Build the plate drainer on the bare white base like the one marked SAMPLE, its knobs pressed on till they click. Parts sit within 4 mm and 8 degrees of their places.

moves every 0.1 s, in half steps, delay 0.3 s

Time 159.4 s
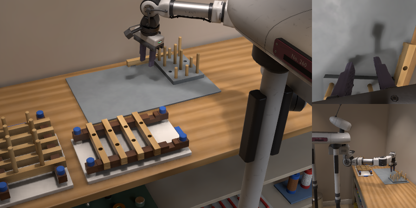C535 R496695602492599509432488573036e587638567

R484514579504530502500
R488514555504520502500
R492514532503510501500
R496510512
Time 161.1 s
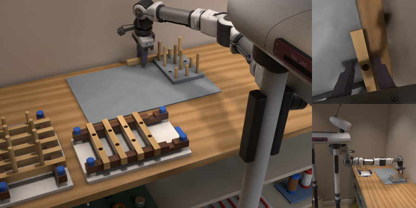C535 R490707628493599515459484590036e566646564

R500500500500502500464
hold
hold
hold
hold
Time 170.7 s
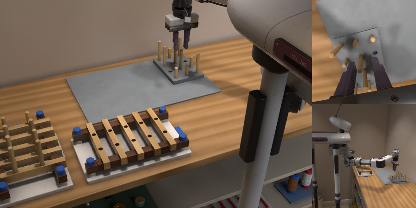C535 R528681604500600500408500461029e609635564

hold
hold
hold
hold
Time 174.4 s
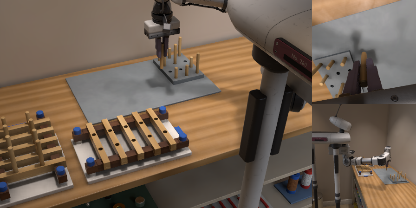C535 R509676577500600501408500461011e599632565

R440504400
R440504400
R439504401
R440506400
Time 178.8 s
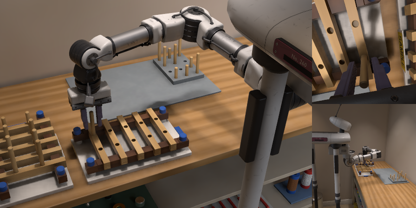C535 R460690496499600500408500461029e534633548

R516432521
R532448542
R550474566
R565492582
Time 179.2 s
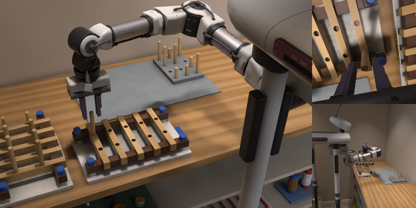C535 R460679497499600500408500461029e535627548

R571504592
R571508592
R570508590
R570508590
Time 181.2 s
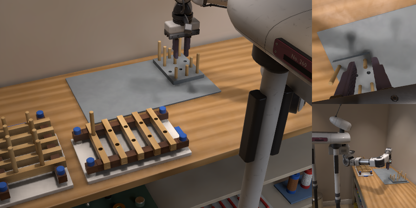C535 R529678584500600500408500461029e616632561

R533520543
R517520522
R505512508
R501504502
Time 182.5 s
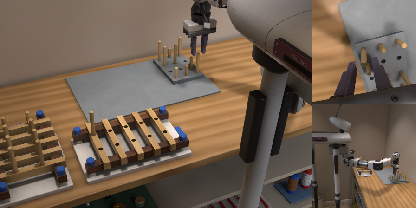C535 R544688603500600501408500461029e623638559

R500514500
hold
hold
R500500500500500500471
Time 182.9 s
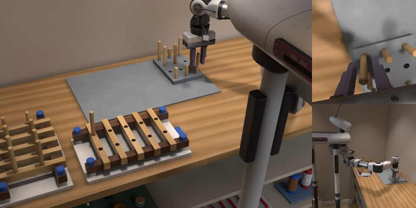C535 R544698603500600501408500461029e623643559

hold
hold
hold
hold
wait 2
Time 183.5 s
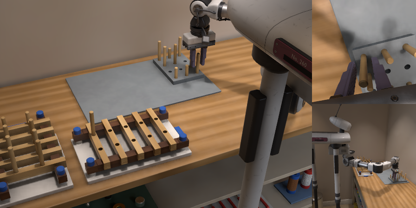C535 R544698603500600501408500461024e624643559

hold
R500492500
R500482500
R500472500
R499462498
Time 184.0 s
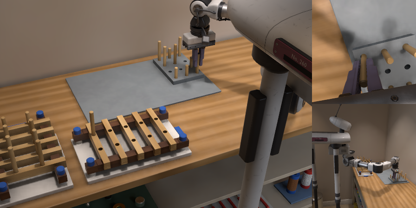C535 R544698603500600501408500461011e624643559

R495438492
R487416480
R471416452
R455434427
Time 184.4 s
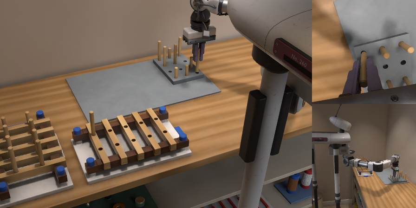C535 R544692603500600501408500461011e623640559

R444460410
R441478405e470490510
R439492401
R438500400
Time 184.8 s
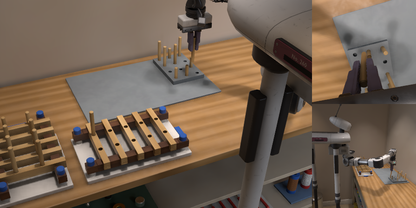C535 R537676592500600501408500461011e621632559

R438504400
R438506400
R439506401
R439506401
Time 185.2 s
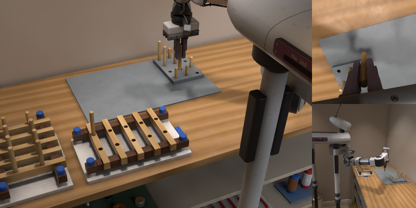C535 R524675571500600501408500461011e615630561

R438506400
R438506400
R438506400
R439506401
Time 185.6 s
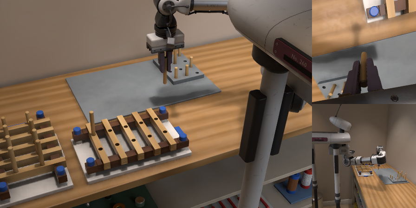C535 R512676551500600501408500461011e602628564

R439506401
R439506401
R438506400
R438506400
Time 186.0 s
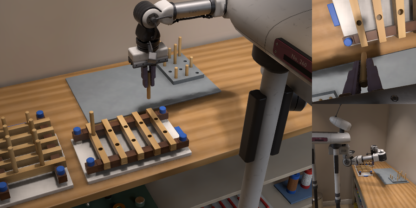C535 R499678530500600501408500461011e584625565

R436506401
R439506401
R439504401
R440506403
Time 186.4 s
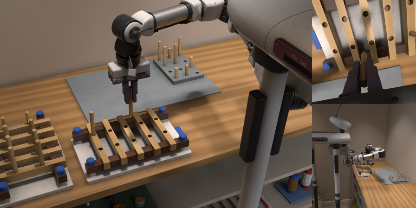C535 R486679510500600501408500461011e563623561

R445510412
R455514427
R470518453
R484520475
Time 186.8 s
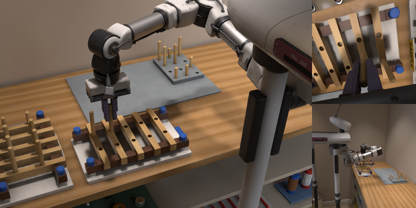C535 R473680490500600501408500461011e542622551

R495514492
hold
hold
hold
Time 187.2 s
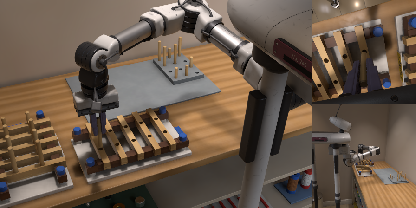C535 R467684481500600500408500461011e531624544

R500504500
R498508501
R497512499
R499514498
R500518500
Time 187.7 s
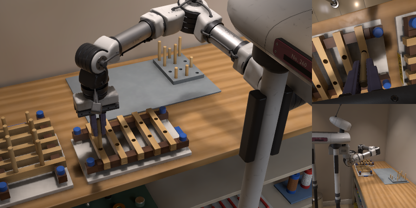C535 R467684481499600500408500461011e531624544

R500520500
R500516500
R500510500
hold
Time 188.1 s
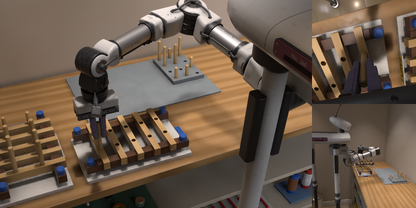C535 R467687481500600500408500461011e531625544

hold
R500500500
hold
R500500500500500500518
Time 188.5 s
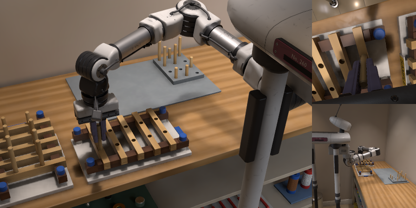C535 R467690481499600500408500461011e531626544

hold
hold
hold
hold
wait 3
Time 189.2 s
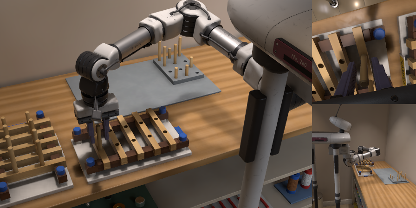C535 R467690481499600500408500461029e531626544

hold
hold
hold
hold
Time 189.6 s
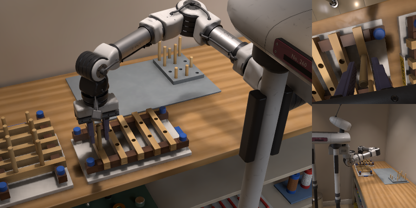C535 R467690481499600500408500461029e531626544

R500484500
R500462500
R500438500
R502426503
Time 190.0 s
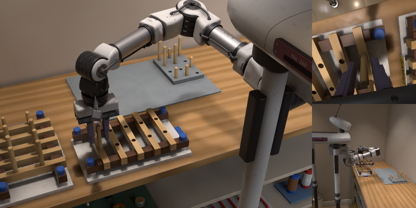C535 R467689481500600500408500461029e531626544

R508432523
R516450547
R526474576
R531492596
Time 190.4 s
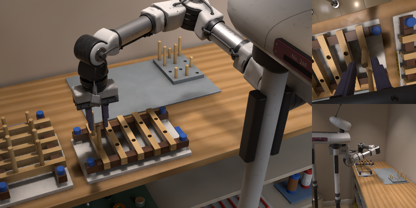C535 R468675482499600500408500460029e533620544

R535502606
R536506608
R536508608
R535508606
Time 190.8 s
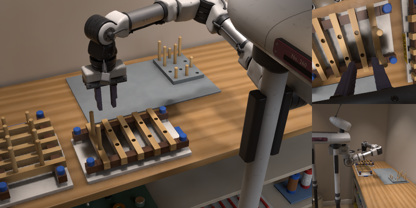C535 R473672498499600500408499461029e543619551

R535508606
R535508606
R536506608
R536506608
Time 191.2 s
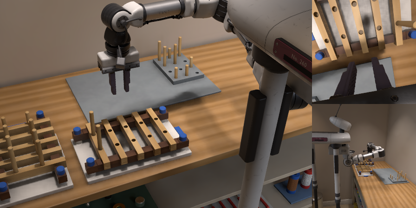C535 R480673520499600500408499460029e559622559

R535508606
R535508606
R535506606
R535506606
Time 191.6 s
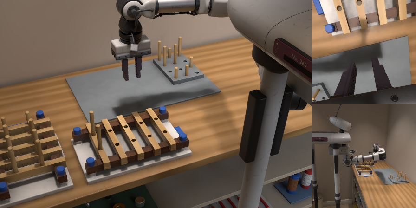C535 R488675542499600500408500461029e574625564

R535508606
R536508608
R536506608
R535506606
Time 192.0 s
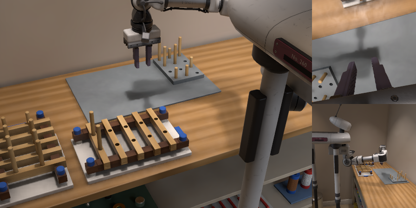C535 R495676564499600500408500461029e584627565

R535508606
R535508606
R535508606
R534508604502500499500
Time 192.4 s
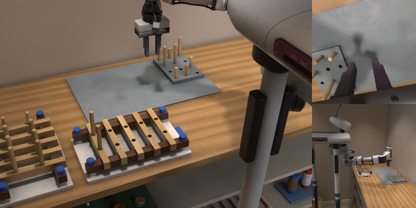C535 R503677586500600500408500461029e590630566

R531512592
R524514575
R515518550
R507518526
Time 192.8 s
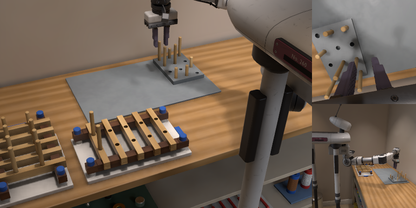C535 R510679607500600500408500461029e590631566

R503514508
hold
R500500500
hold
